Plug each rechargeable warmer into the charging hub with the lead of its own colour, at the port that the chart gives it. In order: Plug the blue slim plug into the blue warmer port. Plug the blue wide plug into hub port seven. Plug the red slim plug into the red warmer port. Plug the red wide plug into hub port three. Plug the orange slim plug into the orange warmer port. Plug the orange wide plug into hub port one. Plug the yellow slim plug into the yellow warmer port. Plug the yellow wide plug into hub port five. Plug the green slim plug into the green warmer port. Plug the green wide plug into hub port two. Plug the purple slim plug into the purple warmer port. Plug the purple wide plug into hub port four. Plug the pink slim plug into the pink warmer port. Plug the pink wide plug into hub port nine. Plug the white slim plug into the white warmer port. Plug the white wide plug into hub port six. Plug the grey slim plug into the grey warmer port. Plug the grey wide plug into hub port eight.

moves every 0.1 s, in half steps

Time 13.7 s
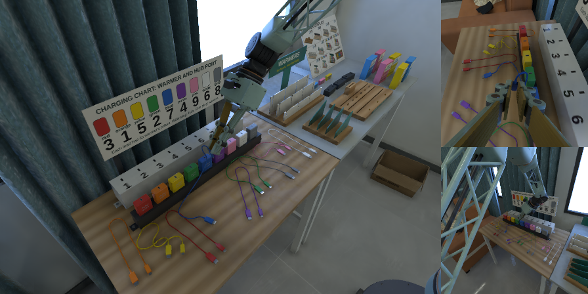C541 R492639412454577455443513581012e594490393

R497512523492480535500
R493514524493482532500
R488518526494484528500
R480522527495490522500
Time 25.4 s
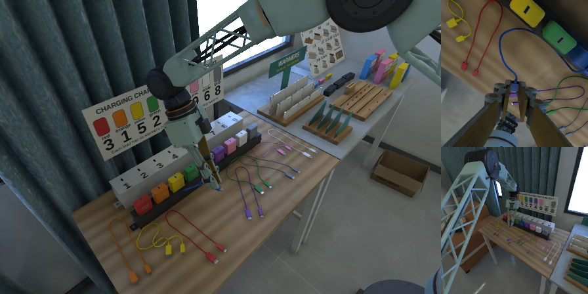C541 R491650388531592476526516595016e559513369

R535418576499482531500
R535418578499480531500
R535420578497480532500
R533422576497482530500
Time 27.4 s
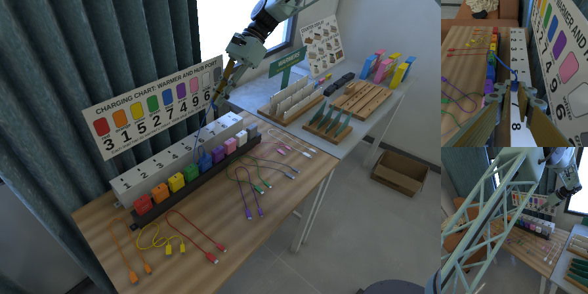C541 R493624461447571454438504578016e603506419

R466582537498492525500
R472590527496496517500
R479588517499498513500
R488576511
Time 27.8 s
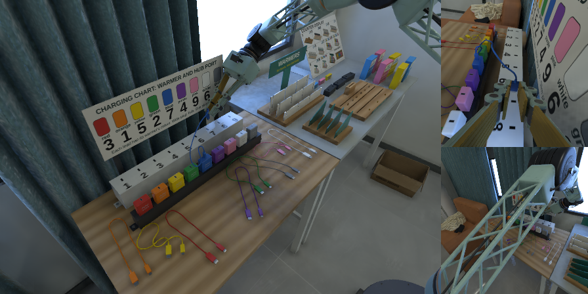C541 R487640468441563449433497574016e598526431

R495558503501502504500
R498542499
R500522498
R500510500
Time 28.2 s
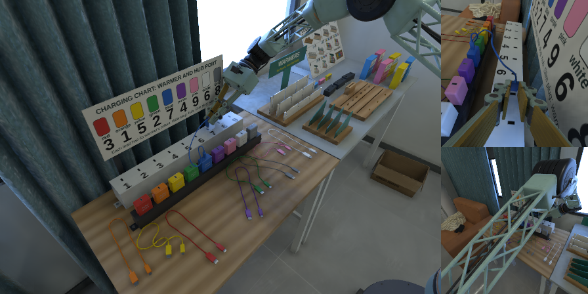C541 R486649468439562450434496575016e597532433

R500504500
hold
hold
hold
R500504500
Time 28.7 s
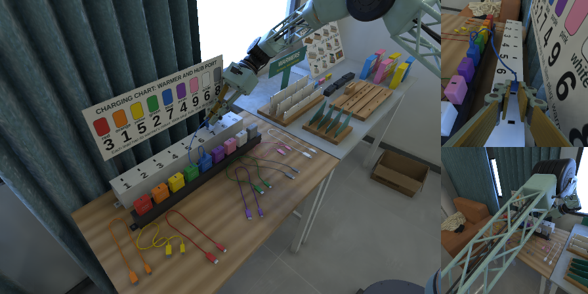C541 R486650468440562450434496575016e597532433

R500508500
R500512500
R500514500
R500514500
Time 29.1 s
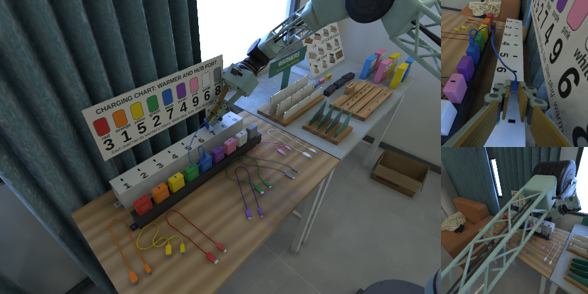C541 R486652468440562450434496575016e596533433

R500514500
R500514500
hold
hold
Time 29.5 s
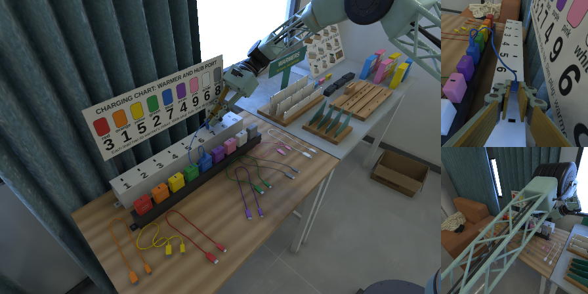C541 R486652468439561449434496575016e597534434

R500516498
R500520498
R500524498
R500526498
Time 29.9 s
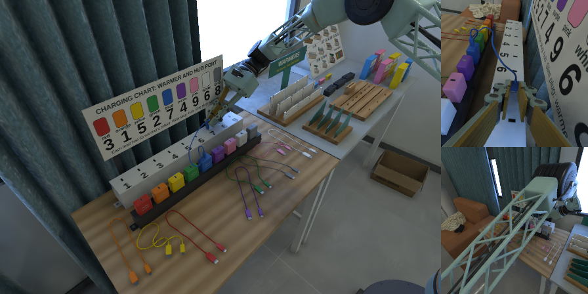C541 R486652468439560449433495574016e597534434

R498528499
R498524499
hold
hold
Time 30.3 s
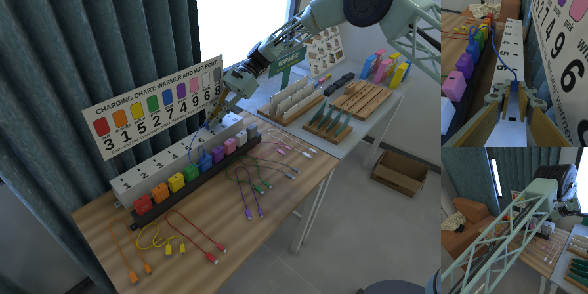C541 R486654469439561449433496575016e596535435

R500512498
R500508498
R500504500
R500502500501500498513
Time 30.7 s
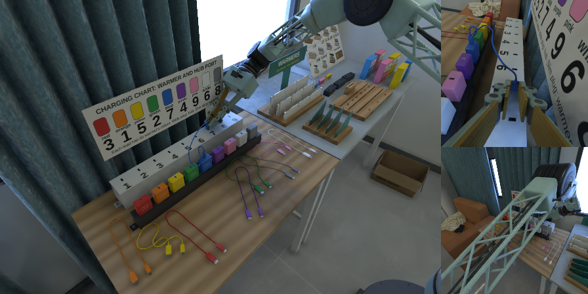C541 R486654469440562449434496575016e596535434

hold
hold
hold
hold
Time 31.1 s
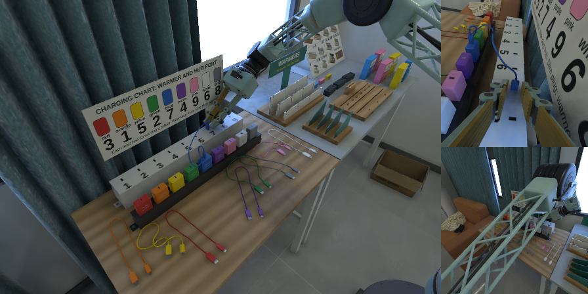C541 R486654469440562449434496575029e596535434

hold
R500498500
R505492505
R513486511
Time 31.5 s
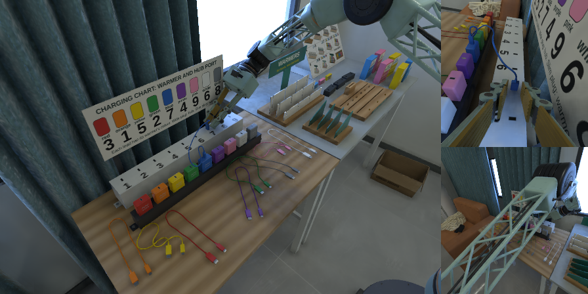C541 R487653469440562450434496575029e596534434

R528472524
R539462532
R538460530
R528472522
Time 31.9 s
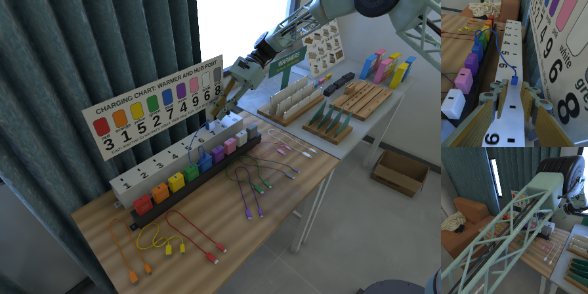C541 R494646475439562450434496575029e602530436

R513486511
hold
hold
hold
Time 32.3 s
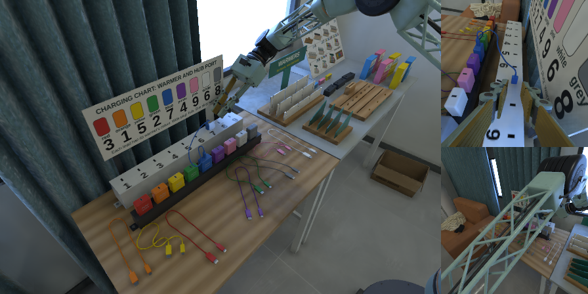C541 R495645476440562450434496575029e603530436

R507488496500500498500
R515476492501502496500
R527454485502506491500
R534442477501508485500
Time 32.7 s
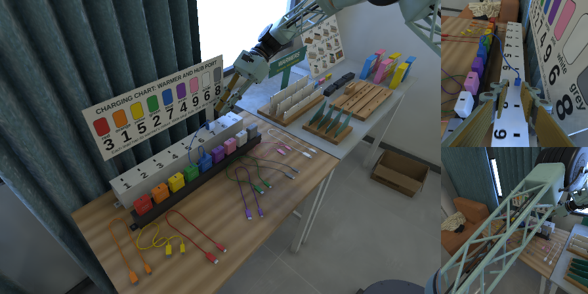C541 R499639474440564452436498577029e605523434

R534434463499510480500
R527440448500512473500
R513454433500516467500
R502464423499518463500
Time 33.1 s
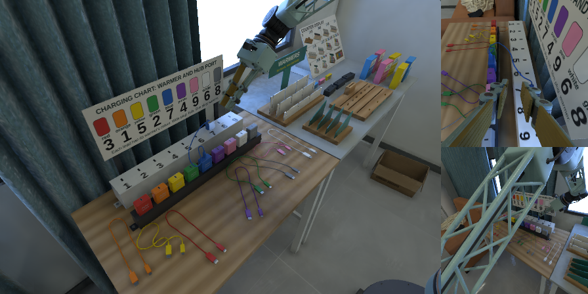C541 R503628463447574458446509584029e608504421

R495474419501518461500
R492476417501518461500
R492476416501518461500
R492478417499518461500
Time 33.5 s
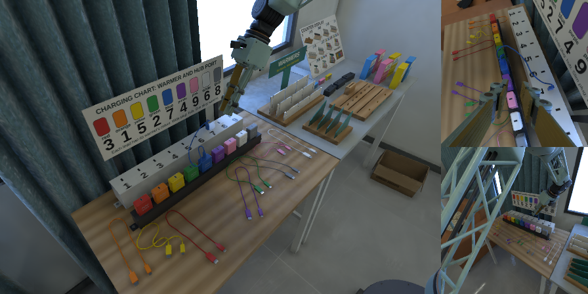C541 R502623446462585465463521590029e605490405

R490482416499518461500
R488488415499518461500
R485498411499520461500
R482510410499520461517
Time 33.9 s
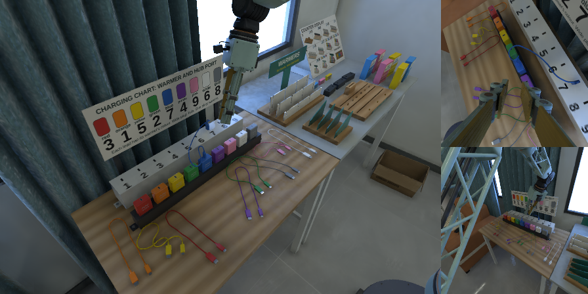C541 R500621429479593469483528594029e598485391

R477520405499520461500
R474528401499518463500
R474532401499518463500
R475534403499520463500
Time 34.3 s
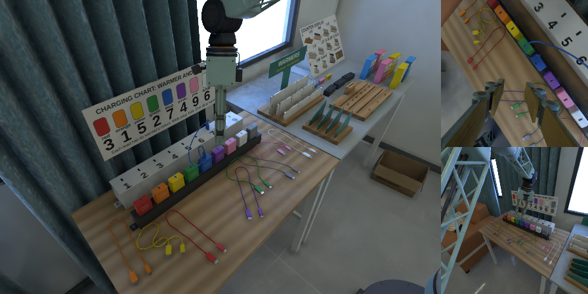C541 R495626409499595470504530595046e586488380

R475532403499520463500
R475532403497520464500
R475532403498520466500
R475534405498520466500
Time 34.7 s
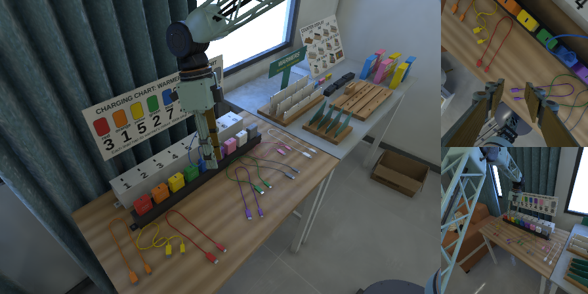C541 R491632389518593470526525593046e572498371

R477534403497520464500
R475538405497520464500
R476546411498520466500
R478556419496522466500
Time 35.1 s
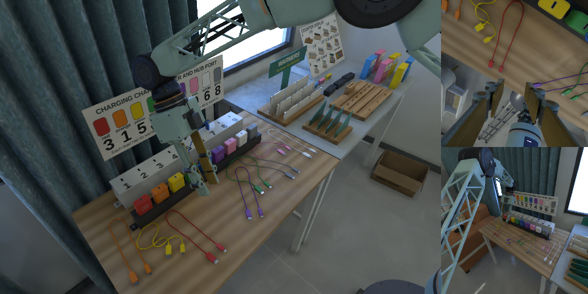C541 R486640371536587466544516588046e557513363

R480574433496522466500
R481588445496522466500
R483592455494520468500
R487586464495518472500
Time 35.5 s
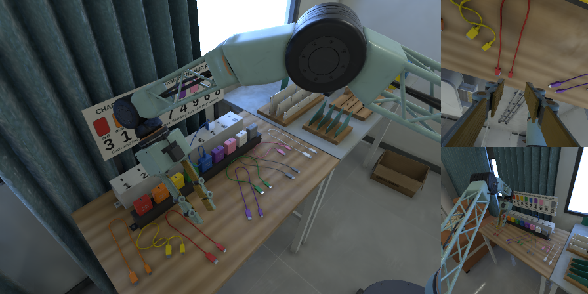C541 R482655360549578461558505581046e543538361

R492566475495512481500
R494544485497508488500
R496520493
R500508498
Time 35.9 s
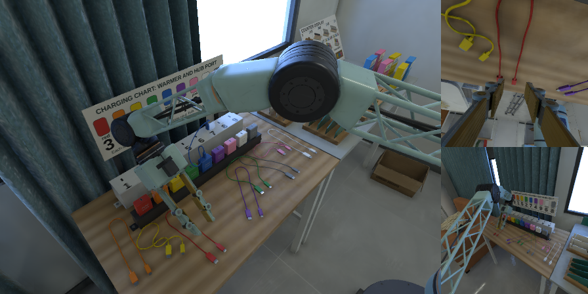C541 R481665356554572457563499578046e537554361

R500500500498502500500
hold
hold
R510508491500500502478
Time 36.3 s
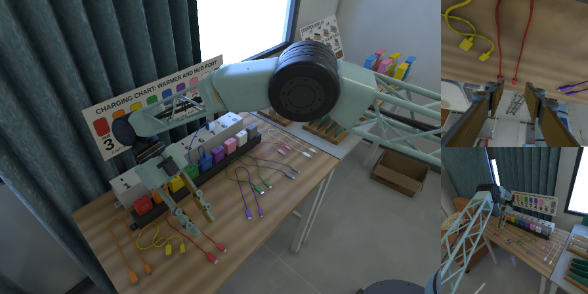C541 R481665357554572456563500577046e537554362

R521518483
R538528470500502500500
R547538464
R545540464
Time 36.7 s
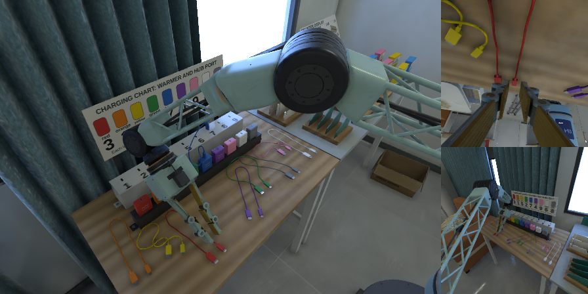C541 R489672350554571455564500577024e539548360

R531534474
R514524488
R505514497
R500506500
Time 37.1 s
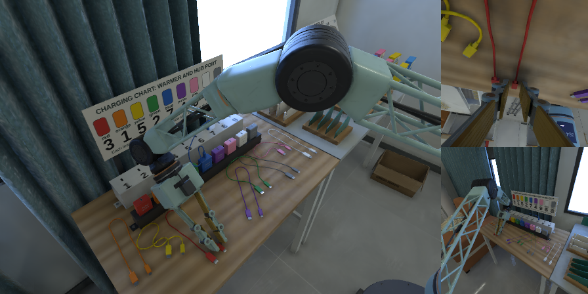C541 R492676348553572455564500577024e539547359

R500504500500500500490
R500504500500500500490
R500504500500500500490
R500504500500500502490
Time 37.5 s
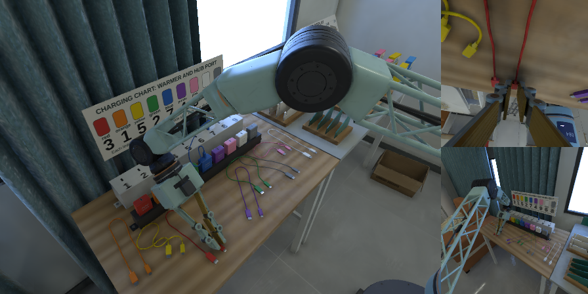C541 R492676348554572455564500577014e539547359

R500502500500500502487
hold
hold
hold
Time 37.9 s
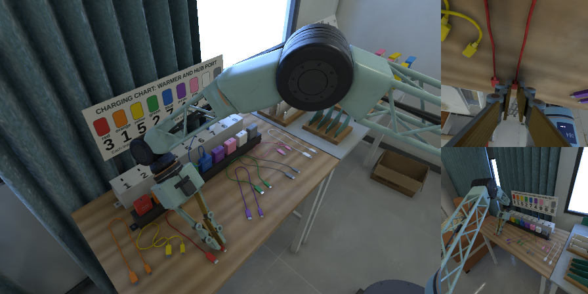C541 R492676348553572456564500577012e539546358

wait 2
R500494500500500502500
R500482500499496504500
R497462505499492513500
R492448510500488518500
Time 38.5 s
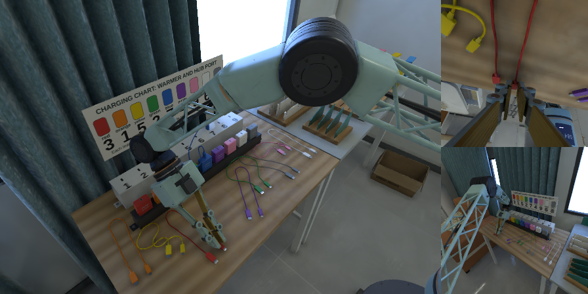C541 R492673348552574456562503579012e541542358

R488438519502484524500
R481436525501480529500
R479436532500478533500
R475438535500478535500
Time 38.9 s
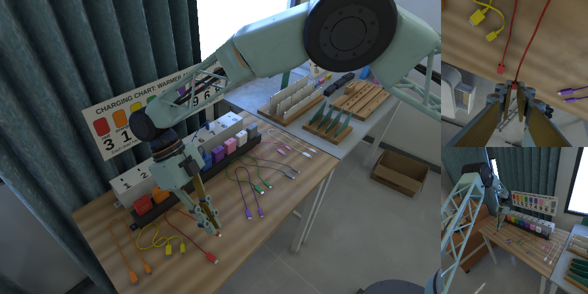C541 R489662352543581461551513585012e548525357

R474440537500478535500
R476440537500478535500
R476440537500476535500
R476438537500476535500
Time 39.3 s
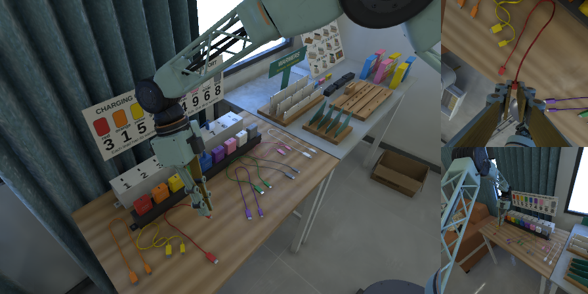C541 R484648360526591467530526592012e557510357

R476440537500478535500
R476442537500478535500
R476444537500478535500
R474448535498478535500
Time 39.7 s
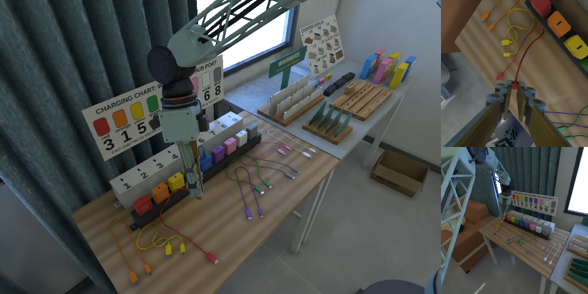C541 R478636368509595469507530595012e567497359

R470460528498478535500
R462470522498478535500
R458482514500480535500
R456490513499480537500
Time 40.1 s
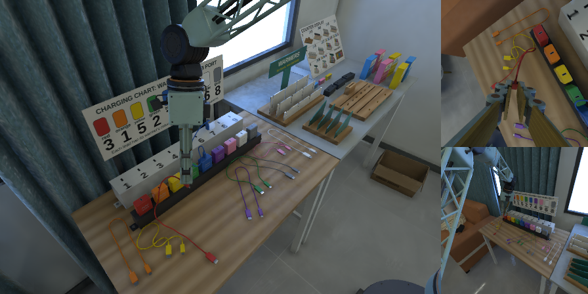C541 R471629372492594468484531594012e574491361

R455492509499478537500
R455492509499478537500
R454494507499478537500
R452498507497480538500
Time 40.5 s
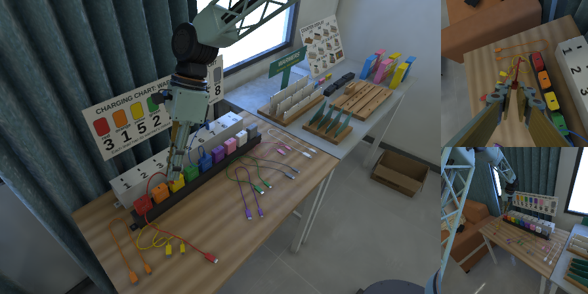C541 R463628374476591465464526590012e576490364

R453508503496480536500
R454518499497478538500
R454532490497478538500
R454544487497480538500
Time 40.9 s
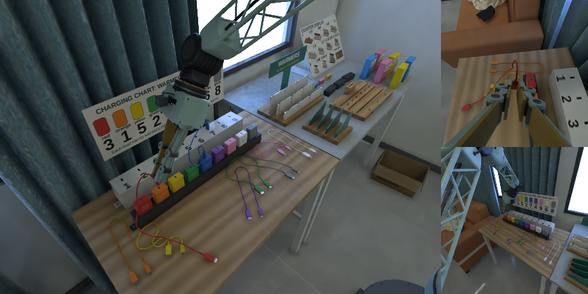C541 R454630374462582458445516582012e574494368

R454554487498480533500
R455552492497482532500
R458548504497488523500
R460544512496494517500
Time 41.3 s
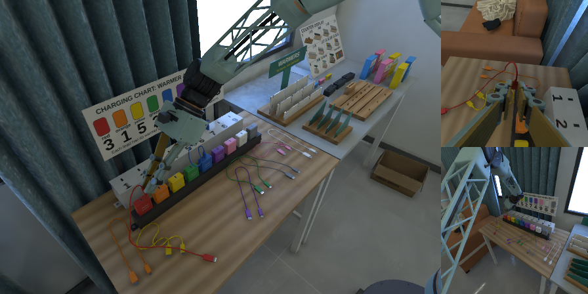C541 R443641372451572451431502572012e567505374

R469534516
R477526516499500504500
R488516511
R493510506
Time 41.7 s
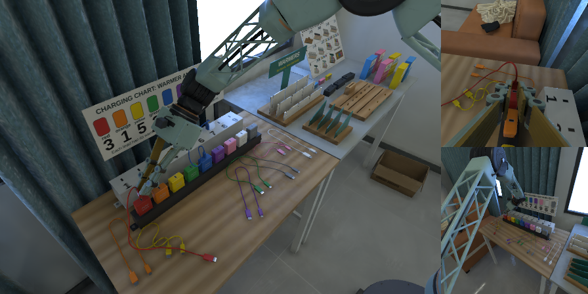C541 R438646376449569449430501571012e563513377

hold
hold
hold
hold
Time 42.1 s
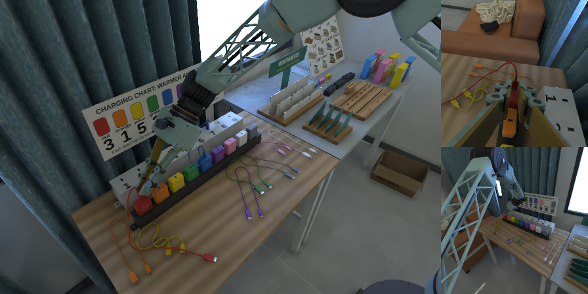C541 R438647376449569449430500571012e563513377

R500506500
R500510500
R500514500
R500514502
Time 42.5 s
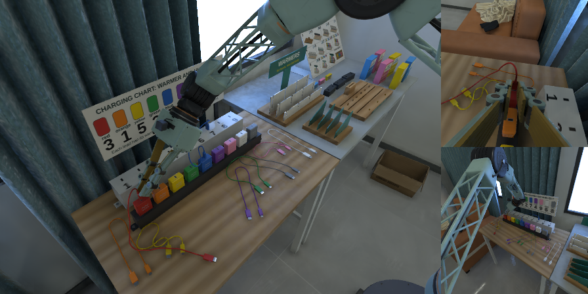C541 R438648376449569449430500571012e563514378

R500514500
R500516500
R500516500
hold
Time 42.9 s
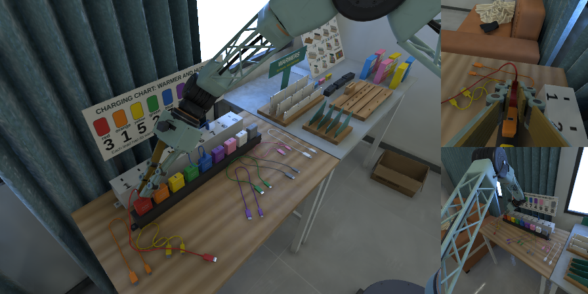C541 R438649376448568449430500571012e562515378

hold
R500514500
R500516500
R500518500
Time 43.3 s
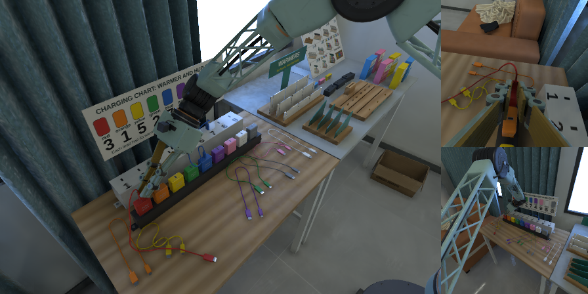C541 R438650376448568449430500571012e562516379

R500516498
hold
hold
R500510500
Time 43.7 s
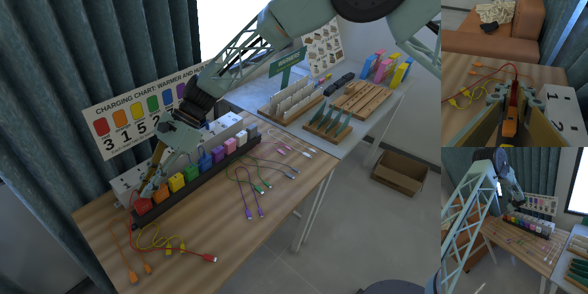C541 R438650376448568449430500571012e562516379

R500508500
R500504500
R500502500502500500513
hold
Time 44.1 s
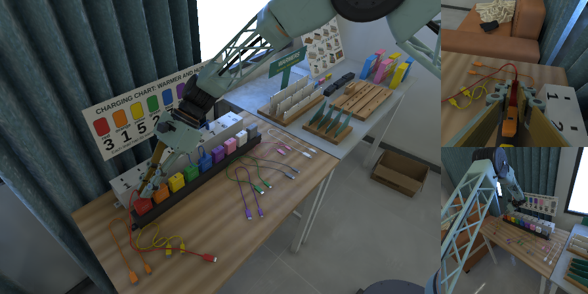C541 R438650376448569449430500571017e562516378

hold
hold
hold
R505494505
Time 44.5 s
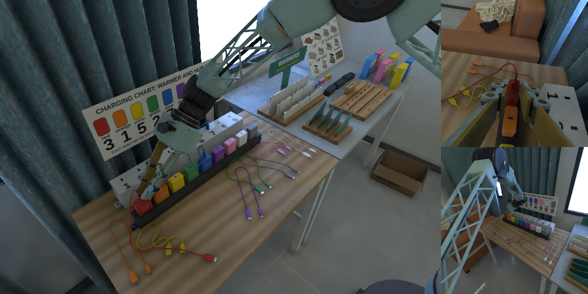C541 R438650376448569449430500571025e562515378

R511484512
R524466523
R532456531
R532458531500500498500
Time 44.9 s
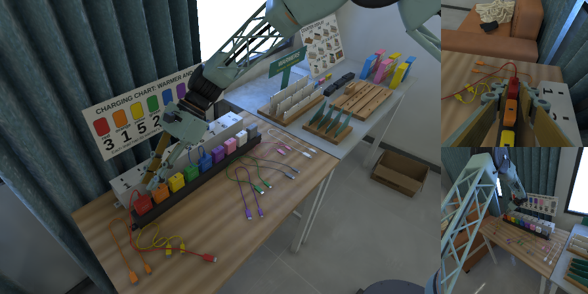C541 R443643381448569450430499572025e566511380

R524468523
R513486511
hold
hold
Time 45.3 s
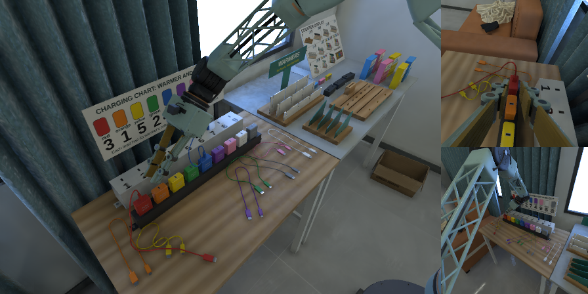C541 R446640383448569450430500572025e569507381

hold
hold
R500498500
R501496498501502498500
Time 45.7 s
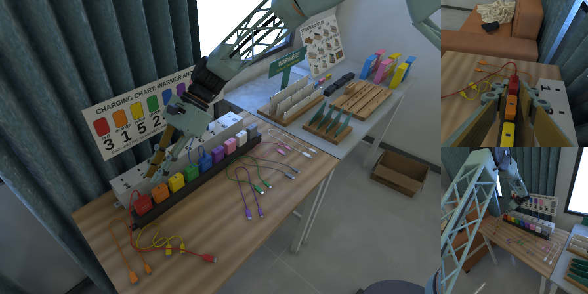C541 R446640383449569449430500571025e569508381

R502490493502504491500
R507484486504508485500
R510478483507512476500
R513470478508514471500
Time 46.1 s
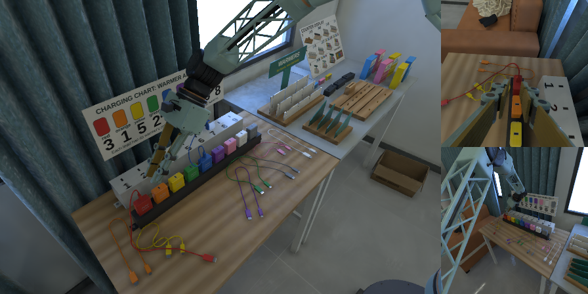C541 R447637381454576455435506576025e570503376

R511466477509516467500
R512466474510516465500
R514466472510516463521
R516472472511516462500
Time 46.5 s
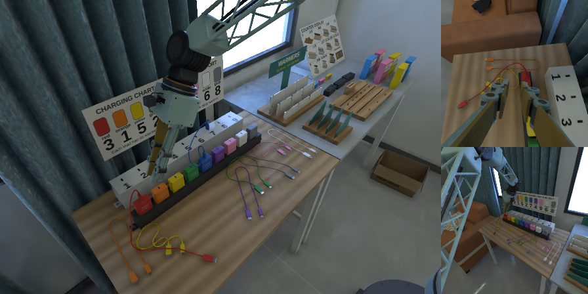C541 R450629375469588464448516584025e571497367

R518480471511516462500
R521492466510518463500
R526502463510518463500
R529514458510516463500
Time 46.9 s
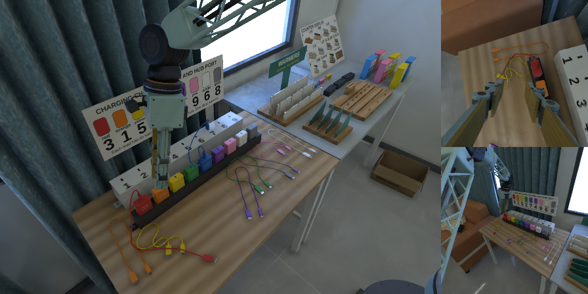C541 R454628370484595472462521590046e567497358

R530518456510516463500
R530520456510516463500
R532520455510516463500
R532520455510516463500
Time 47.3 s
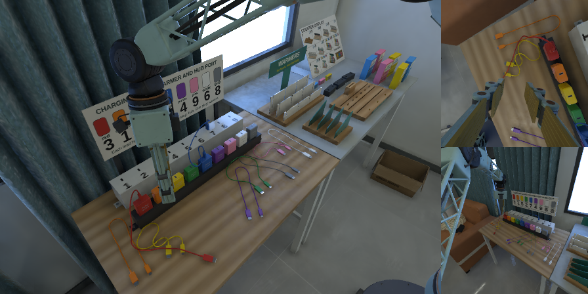C541 R461631360507598479480522596046e561502350

R530524456508516463500
R530524456508516463500
R533524457507516461500
R533522457507516461500
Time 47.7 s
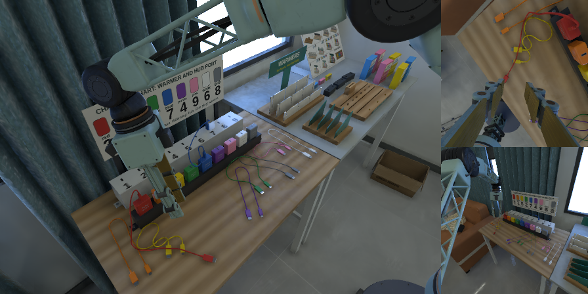C541 R468636351528594483497518598046e552511344

R531526458507516461500
R531530458507516461500
R527540460507518461500
R525556467507518461500
